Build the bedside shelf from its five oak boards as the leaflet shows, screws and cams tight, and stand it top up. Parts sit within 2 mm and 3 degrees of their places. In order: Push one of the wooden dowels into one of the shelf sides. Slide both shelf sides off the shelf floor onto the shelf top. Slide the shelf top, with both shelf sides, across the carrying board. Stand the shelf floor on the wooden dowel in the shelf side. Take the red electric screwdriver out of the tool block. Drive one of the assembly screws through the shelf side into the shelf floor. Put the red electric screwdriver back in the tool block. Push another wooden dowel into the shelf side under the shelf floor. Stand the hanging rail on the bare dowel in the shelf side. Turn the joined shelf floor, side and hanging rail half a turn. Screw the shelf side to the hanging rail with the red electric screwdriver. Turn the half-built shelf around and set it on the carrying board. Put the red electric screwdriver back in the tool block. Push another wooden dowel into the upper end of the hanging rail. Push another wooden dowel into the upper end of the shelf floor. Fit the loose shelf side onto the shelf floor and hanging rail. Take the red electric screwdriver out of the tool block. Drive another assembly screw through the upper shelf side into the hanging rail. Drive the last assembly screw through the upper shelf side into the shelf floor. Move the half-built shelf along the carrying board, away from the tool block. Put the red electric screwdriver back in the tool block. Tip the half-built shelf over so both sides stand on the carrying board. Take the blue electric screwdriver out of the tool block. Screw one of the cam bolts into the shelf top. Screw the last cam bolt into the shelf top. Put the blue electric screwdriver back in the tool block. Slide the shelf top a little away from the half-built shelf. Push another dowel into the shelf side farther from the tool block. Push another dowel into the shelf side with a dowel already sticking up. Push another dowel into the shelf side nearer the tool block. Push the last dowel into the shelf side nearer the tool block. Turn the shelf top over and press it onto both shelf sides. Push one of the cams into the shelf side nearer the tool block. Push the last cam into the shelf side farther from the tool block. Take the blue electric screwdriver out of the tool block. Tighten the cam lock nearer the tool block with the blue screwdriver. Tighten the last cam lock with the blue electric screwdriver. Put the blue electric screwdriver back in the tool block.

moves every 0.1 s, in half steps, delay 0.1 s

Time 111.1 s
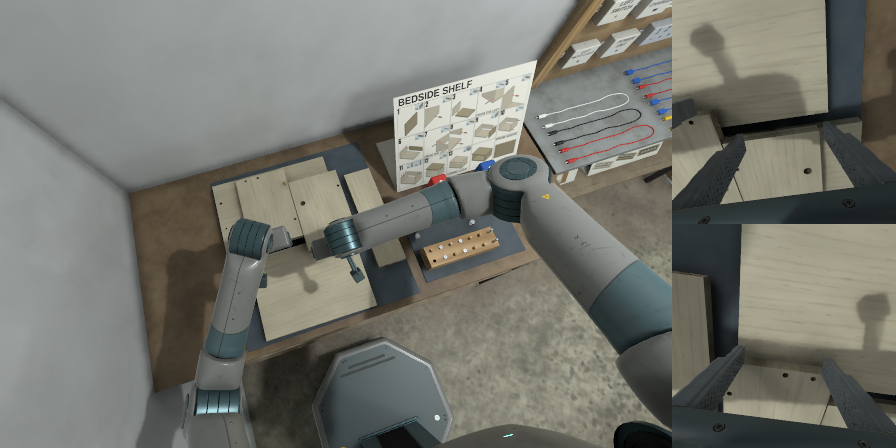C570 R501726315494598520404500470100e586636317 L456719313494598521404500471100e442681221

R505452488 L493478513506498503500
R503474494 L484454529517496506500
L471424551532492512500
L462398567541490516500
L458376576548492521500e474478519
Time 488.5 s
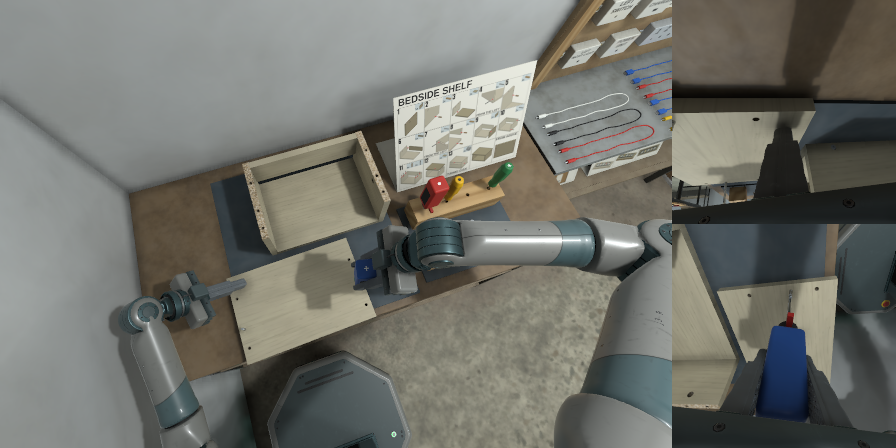C570 R513692289454589497507501400042e628625280 L437731292559571538446500584000e431698190

R503440498499502498500 L498444497499500498500
R524436510497508495500 L503418505500498496500
R550446524492516491500 L508400518497496490500e464488534
R585462549489528485500 L519386542492490482500e442480551
R611476563487540482500 L525378564485484474540e428470568
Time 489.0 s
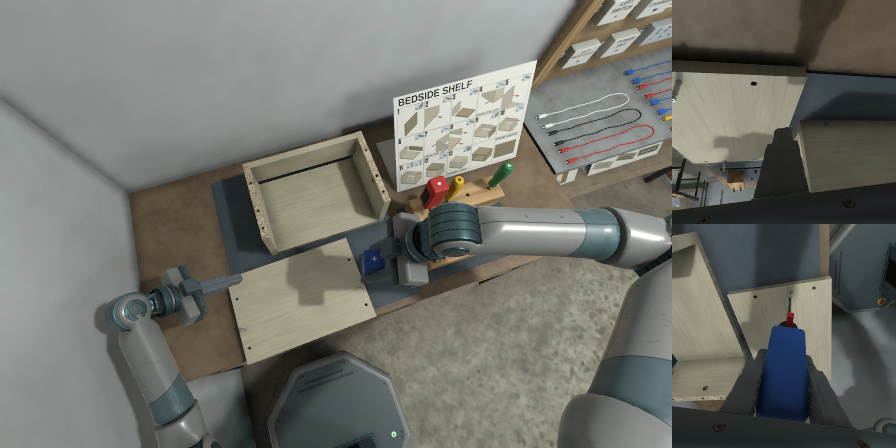C570 R521680293458591498498497400042e632616279 L438714295561569538443505582000e426696195

R629484570488546479500 L524378583477476467540e430458588
R635484573492550482500 L518386589467470466540e446452604
R639480571496552484500 L510412586456464470540e452446603
R638476569499556487500 L502444577447460479540e466446599
R635470569505556488500 L504486560442458496540e466446583
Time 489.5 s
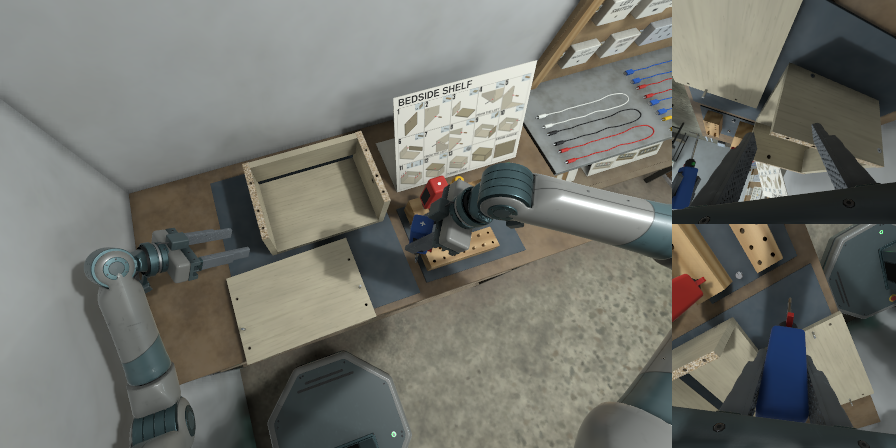C570 R550677309471595505461493408042e645605266 L442693314567565536431538561080e414686215

R633468570510556490500 L509522541440460511540e485454575
R634466574516554491500 L521550520441464526517e492460564
R633466577519552494500 L535568505445466538500e506466559
R629470586522548494500 L553580488455470551500
R622476594523548496500 L564586475464470559500
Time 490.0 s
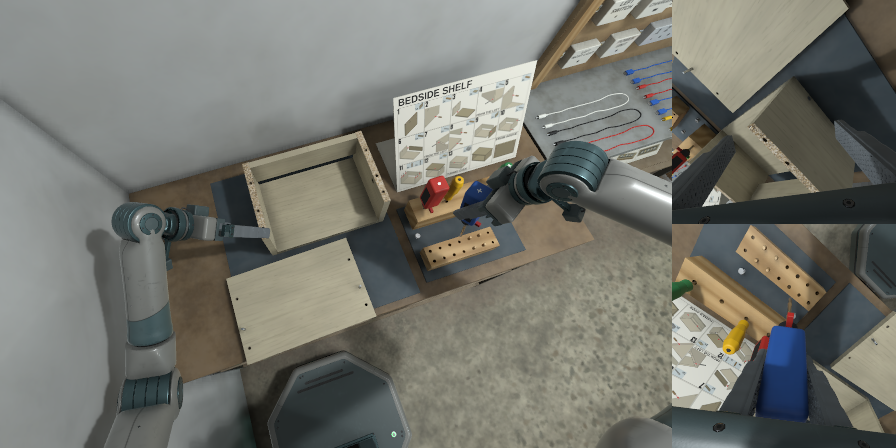C570 R579670327482595525427505431042e653597252 L448703320544588519411540521128e413678229

R607490608523548501500 L576588464481470564500
R589508617522550506500 L579584458498466565500
R555530618518548515500 L574570456518462556500
R523550606513544523500 L562552458536458544500
R503558574509530520500 L540530466551458526500e556562400
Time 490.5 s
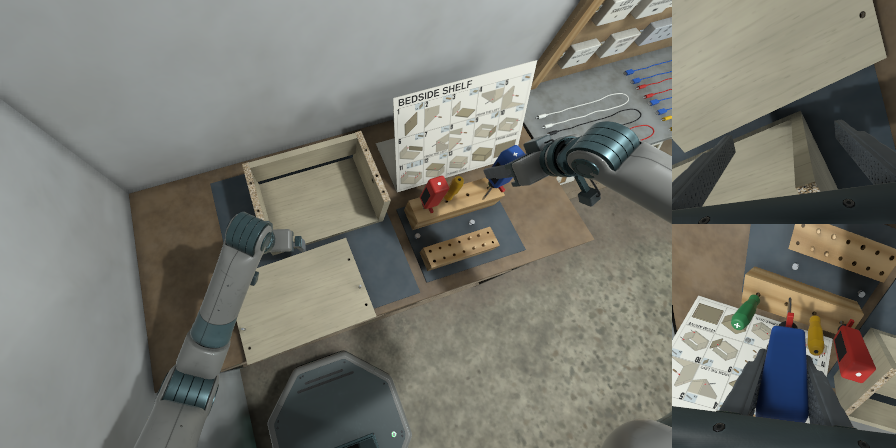C570 R597674352488589543407505463042e652599254 L464721312496597524400498492128e430685224

R494558538505516513500 L523510471558460513500e541558390
R492538511503506505500 L508498477553466505500
L502492483544474501500
L501494490527484499500
hold
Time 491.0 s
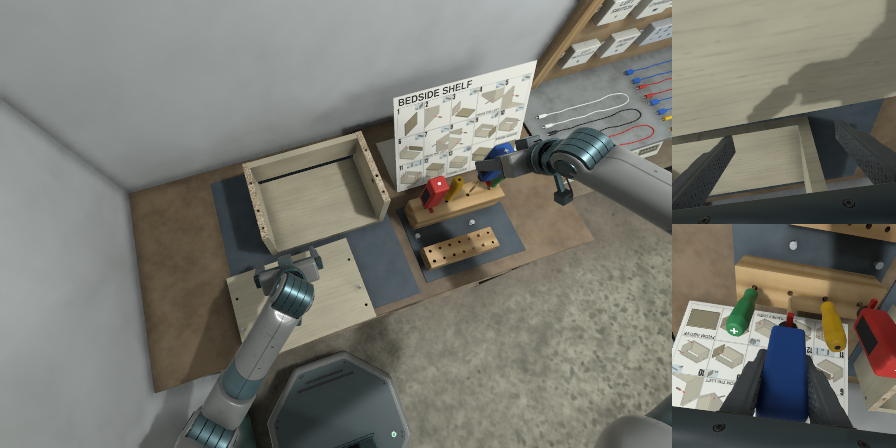C570 R597682357486588546405500470042e650602257 L468722307481583553405499468128e436694205

hold
hold
hold
hold
hold
